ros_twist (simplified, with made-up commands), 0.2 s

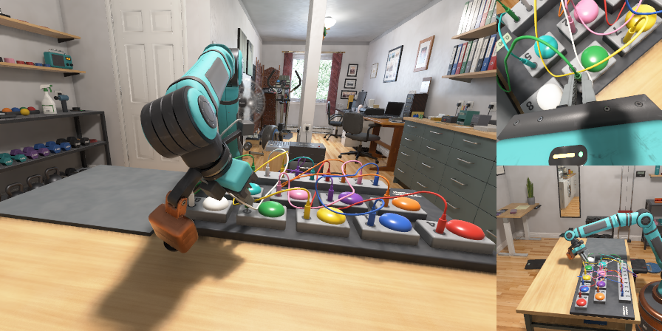R 693 338 77, -63 20 -75, 30 96 0, 11. Base. Camera 1115 511 289, -89 -35 -29, -38 92 3

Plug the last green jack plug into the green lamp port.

twist: {linear: {x: -0.001, y: 0.001, z: -0.036}, angular: {x: 0.00, y: 0.00, z: 0.00}}
gripper: {position: 0.000}
cmd_vel: {linear: {x: 0.000, y: 0.000}, angular: {z: 0.00}}
